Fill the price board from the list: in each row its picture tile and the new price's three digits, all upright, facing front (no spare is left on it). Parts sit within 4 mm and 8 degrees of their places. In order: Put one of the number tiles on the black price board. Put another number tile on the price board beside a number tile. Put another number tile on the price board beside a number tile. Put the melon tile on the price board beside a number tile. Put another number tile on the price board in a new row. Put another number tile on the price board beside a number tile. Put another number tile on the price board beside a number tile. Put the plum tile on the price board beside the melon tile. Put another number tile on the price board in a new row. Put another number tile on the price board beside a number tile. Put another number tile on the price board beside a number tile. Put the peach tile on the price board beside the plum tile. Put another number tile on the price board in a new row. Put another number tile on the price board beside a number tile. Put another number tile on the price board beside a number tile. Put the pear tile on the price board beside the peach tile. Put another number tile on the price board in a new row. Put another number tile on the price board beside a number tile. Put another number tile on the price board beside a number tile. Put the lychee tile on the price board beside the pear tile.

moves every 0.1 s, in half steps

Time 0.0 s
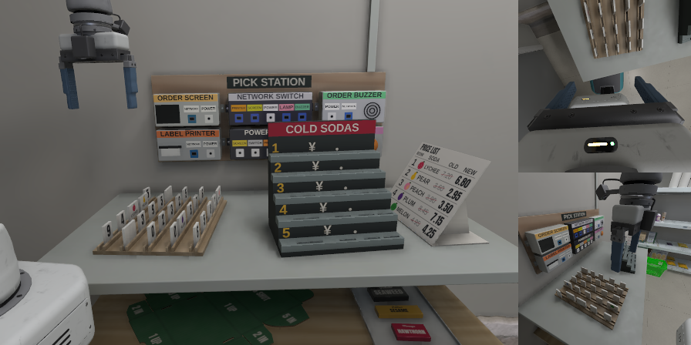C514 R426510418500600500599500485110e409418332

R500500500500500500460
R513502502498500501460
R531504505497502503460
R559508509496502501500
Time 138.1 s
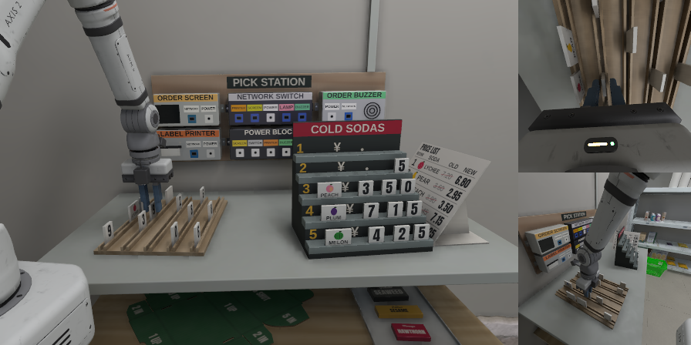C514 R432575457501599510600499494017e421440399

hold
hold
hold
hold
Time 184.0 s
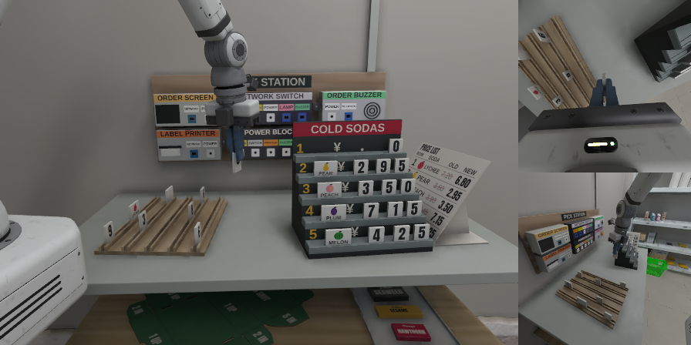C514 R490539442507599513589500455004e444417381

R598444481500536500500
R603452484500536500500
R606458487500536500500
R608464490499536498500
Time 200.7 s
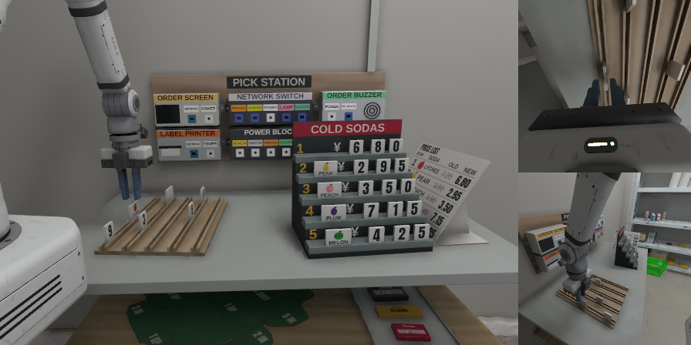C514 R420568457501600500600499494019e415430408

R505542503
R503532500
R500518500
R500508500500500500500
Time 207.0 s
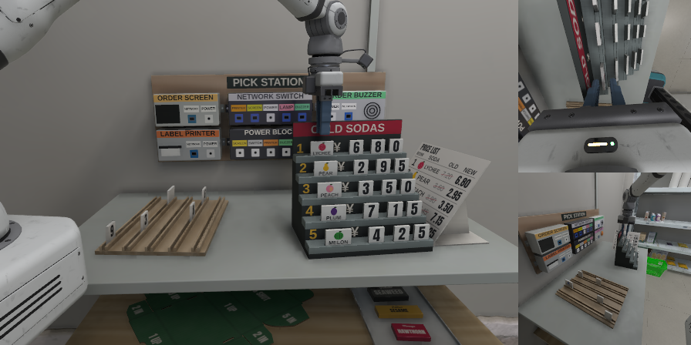C514 R536525442500600500510500400019e468435386

R506430444498500501539
R506440425
R508454418
R506472428
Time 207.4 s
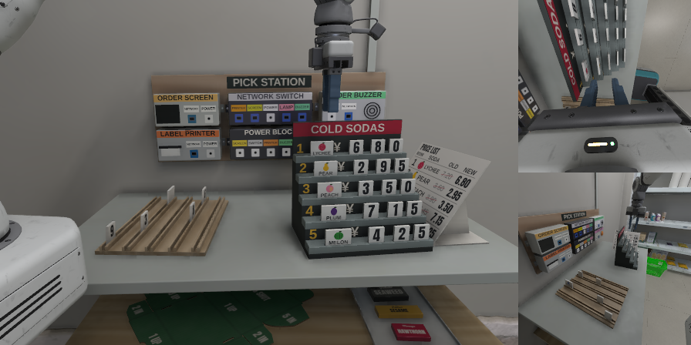C514 R537513429500600500510500400031e465427377

R505482445
R503492470
hold
hold
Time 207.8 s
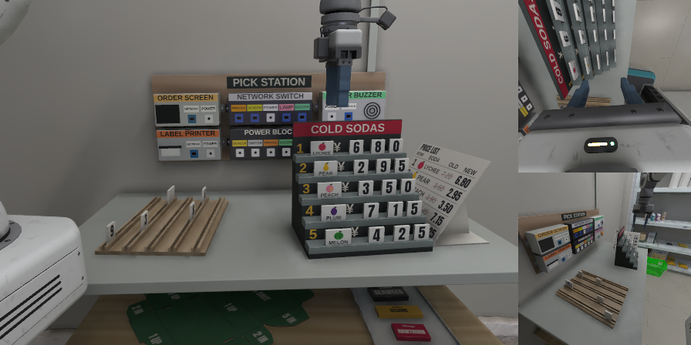C514 R538510421500600500510500400058e463424373

hold
hold
hold
hold
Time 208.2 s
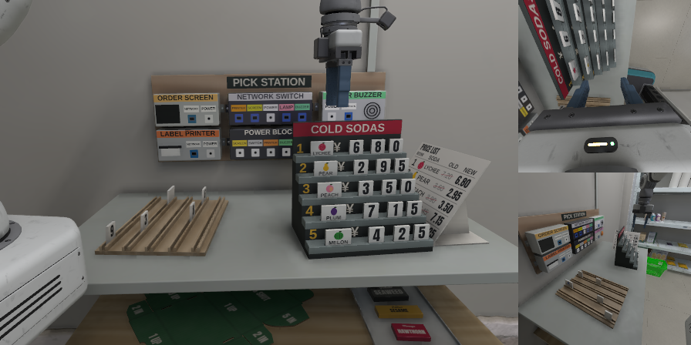C514 R538510421500600499510499400058e464424373

hold
hold
hold
hold
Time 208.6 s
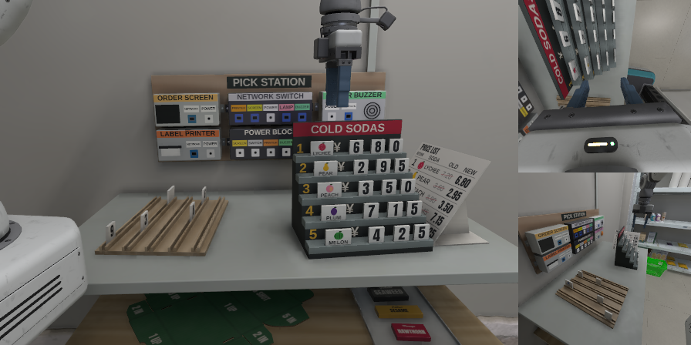C514 R538510421500600499510499400058e464424373

done
